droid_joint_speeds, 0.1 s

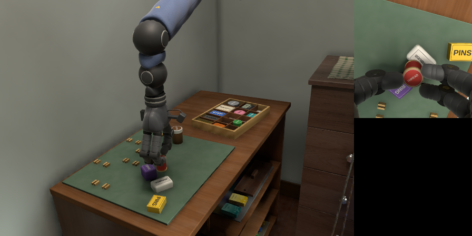R joints 93 3 -114 91 -66 1 89, 699 160 102, 1 0 -100, 0 100 0, 21, tips 0 -24 158, 15 20 160, -15 20 160. Torso joints 788. Camera 321 902 597, 36 -84 -40, -93 -36 -7

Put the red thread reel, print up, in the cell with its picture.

[0.24, 0.43, -0.34, 0.63, 0.32, -0.08, -1.52, 0.96, 0.000, 0.000, 0.000, 0.000, 0.000, 0.000, 0.000, 0.000, 0.000, -0.003]
